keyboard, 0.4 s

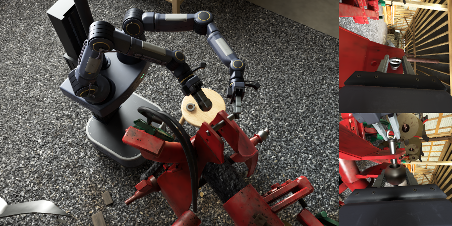R 120 1174 625, 55 34 -76, 20 -94 -28, 50. L 254 1214 608, -8 -1 -100, 1 -100 1, 37. Camera 2349, -2 89 45, 100 2 0

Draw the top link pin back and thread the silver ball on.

R> x10 L> d25 w18 x37
